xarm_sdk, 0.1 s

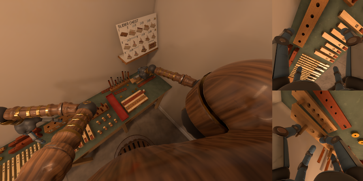R 782 -400 906, 61 13 -79, -23 97 -2, 152, tips 0 -87 180, 22 0 179, 0 85 180, -22 0 179. L 536 541 980, 0 0 -100, 0 -100 0, 195, tips 0 110 179, 110 0 179, 0 -110 179, -110 0 179. Base. Head -25 56. Camera 102 -32 1716, 50 -24 -83, -42 -91 0
right.set_servo_cartesian([781.9, -399.7, 905.6, -178.2, 38.2, -165.4])
right.set_gripper_position(659)
right.move_thumb(0.0, -86.6, 180.2)
right.move_index(22.0, -0.3, 178.7)
right.move_middle(0.4, 84.6, 179.9)
right.move_ring(-22.0, -0.3, 178.6)
left.set_servo_cartesian([536.3, 540.7, 980.3, 180.0, 0.1, 0.0])
left.set_gripper_position(850)
left.move_thumb(0.0, 109.7, 178.8)
left.move_index(109.8, 0.0, 178.8)
left.move_middle(0.0, -109.8, 178.8)
left.move_ring(-109.8, 0.0, 178.8)
base.move(0.0, 0.0, 0.0)
head.move(-25.1, 56.2)

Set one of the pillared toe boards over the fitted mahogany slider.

right.set_servo_cartesian([739.0, -363.5, 903.3, -179.0, 38.1, -165.7])
right.set_gripper_position(596)
right.move_thumb(0.0, -75.9, 181.1)
right.move_index(21.9, -0.3, 178.7)
right.move_middle(-0.2, 69.6, 180.3)
right.move_ring(-21.9, -0.3, 178.7)
head.move(-25.0, 56.2)
